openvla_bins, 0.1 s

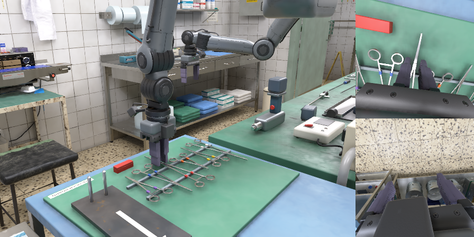R 64 -204 1599, 1 95 31, 62 -25 74, 94. L -52 117 888, 1 95 31, 66 -24 71, 21. Base. Camera 1278, -1 -95 -31

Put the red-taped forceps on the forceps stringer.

128 128 128 128 128 128 255 128 128 128 128 128 128 0 128 128 128
